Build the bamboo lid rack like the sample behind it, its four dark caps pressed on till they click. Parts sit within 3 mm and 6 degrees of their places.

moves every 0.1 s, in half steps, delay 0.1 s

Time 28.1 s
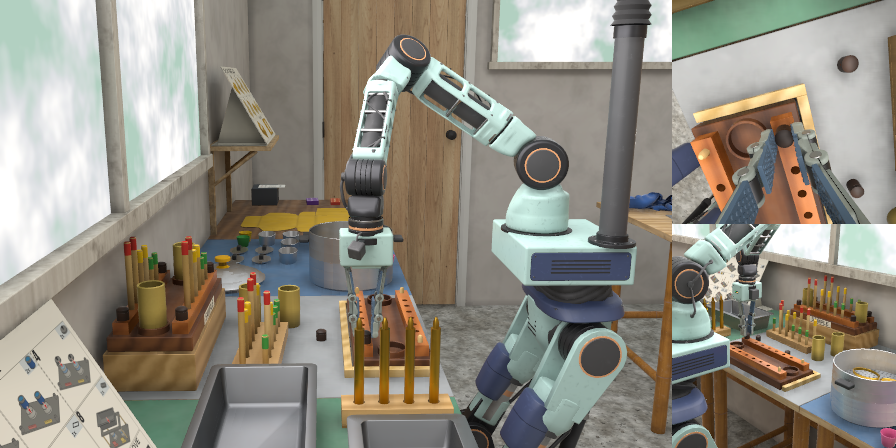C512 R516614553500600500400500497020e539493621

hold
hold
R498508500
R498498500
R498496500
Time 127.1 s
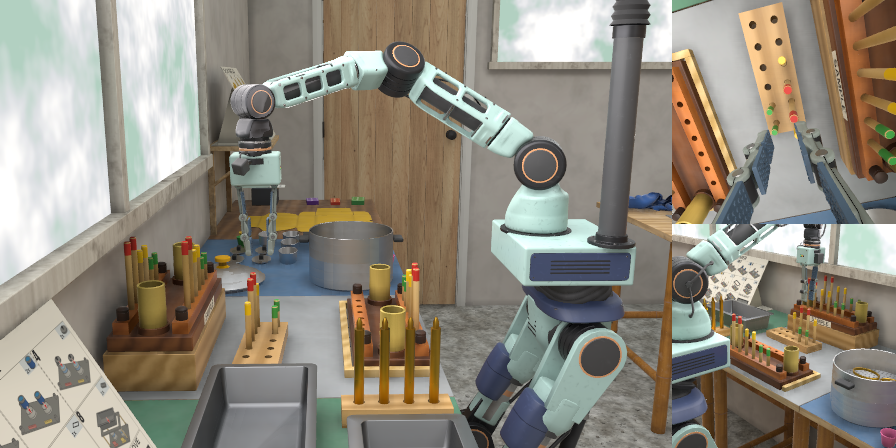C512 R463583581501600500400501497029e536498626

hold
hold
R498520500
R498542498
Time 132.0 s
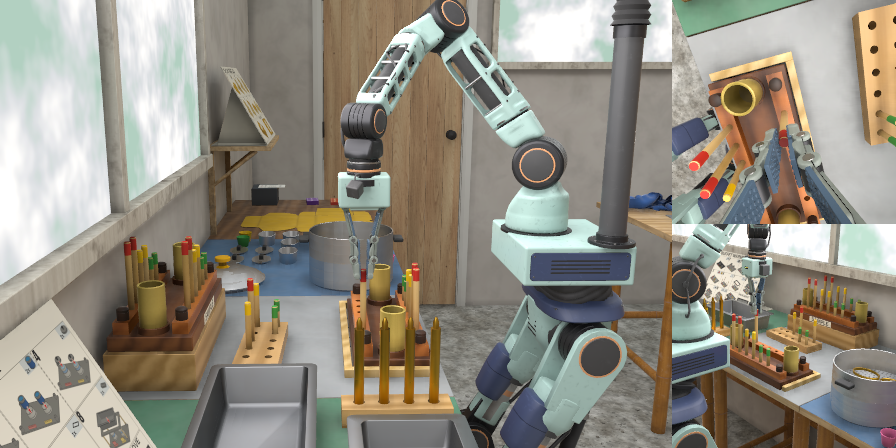C512 R516590567500600500400500497010e559473628

hold
R500506500
hold
hold
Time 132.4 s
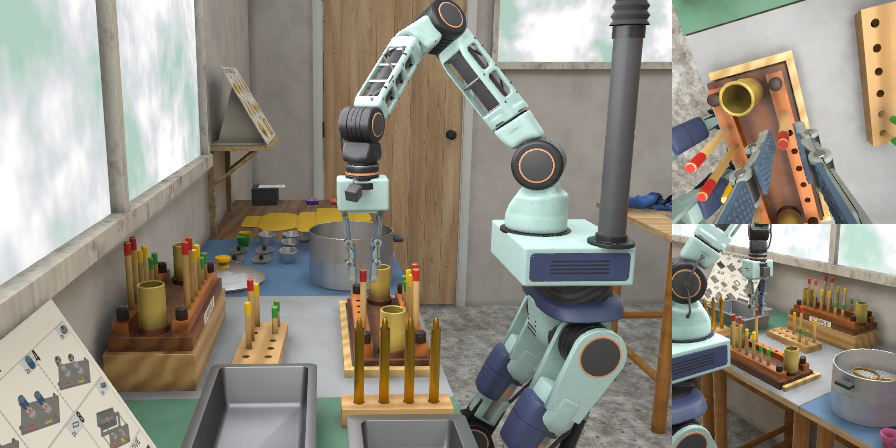C512 R516591567501600500400501497026e558474628

hold
R498454500
R492414501e537474508
R457422503e509496508
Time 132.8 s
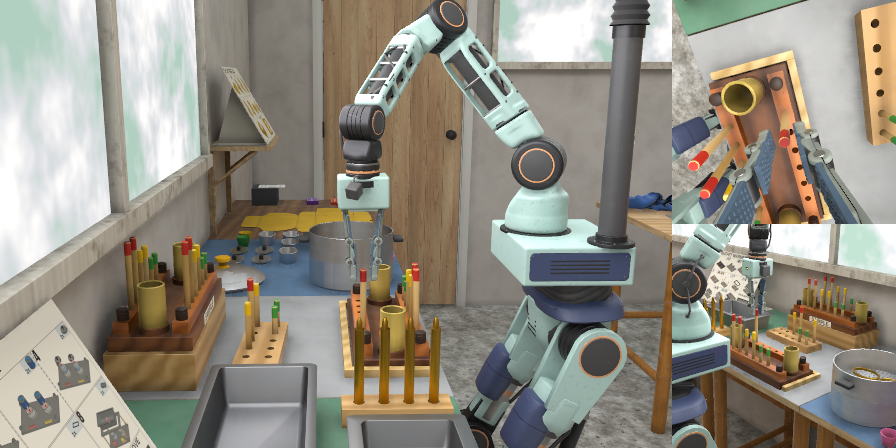C512 R516587567501600500400501497026e560472628

R418460504500500500503e467526503
R394486504500500500503e441544498
R391496506e434550493
R391500506e436554485
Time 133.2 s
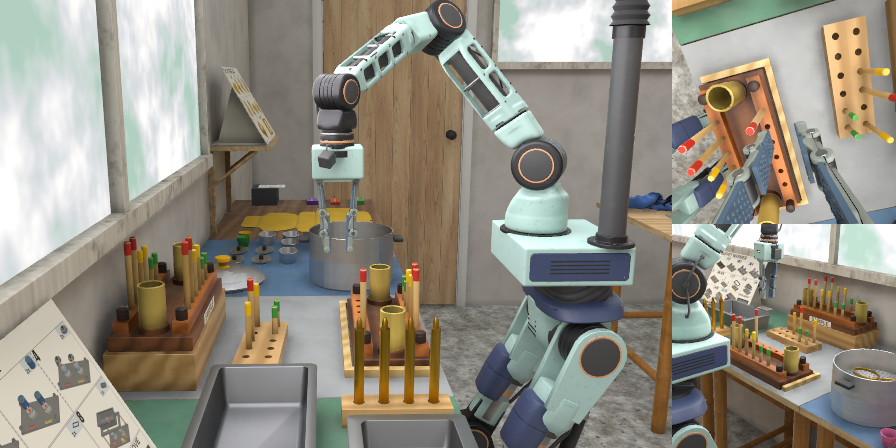C512 R501576568500600500400500497029e556476629

R388502505e439558479
R390502506e442560474
R391504506e445564468
R406528506e449566467
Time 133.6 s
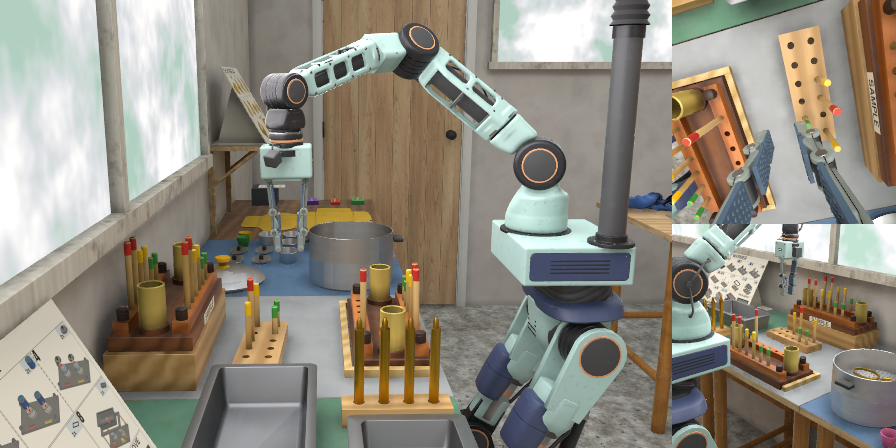C512 R478576569501600500400501497029e543488625

R428550504e458560473
R459540501e476536486
Re492510497
hold
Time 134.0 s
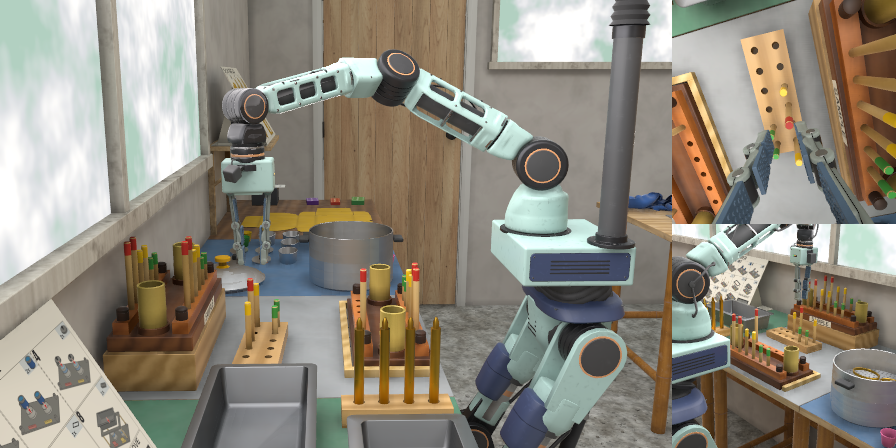C512 R462584570501600500400501497029e534501619

hold
hold
hold
R496522499
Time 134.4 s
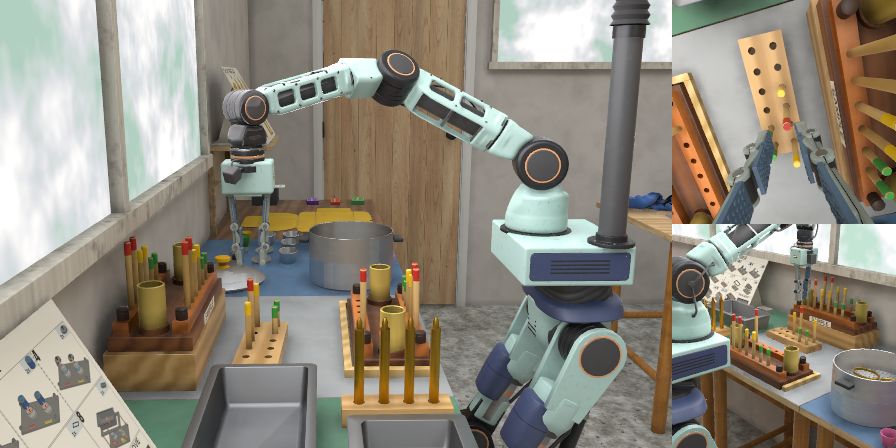C512 R462584570500600500400500497029e534501619

R492546499
R492556499
R496550499
R500528500
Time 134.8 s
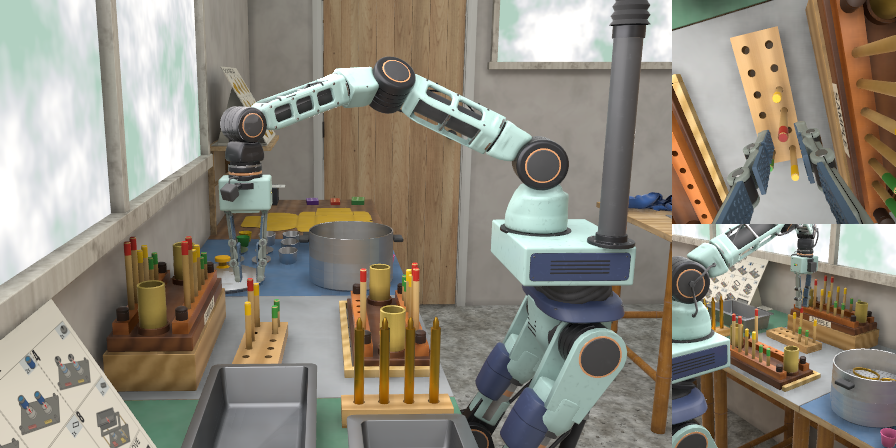C512 R461593570500600500400500497029e532504619

hold
hold
R500500500500500500471
hold
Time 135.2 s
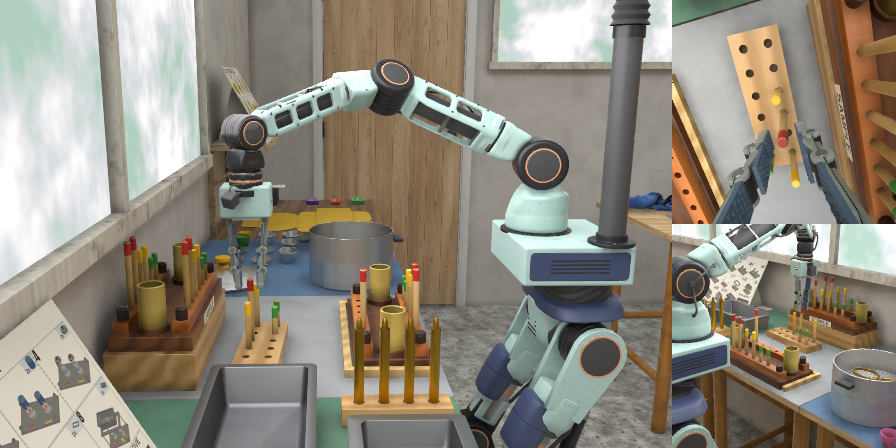C512 R461595570500600500400500497028e531506619

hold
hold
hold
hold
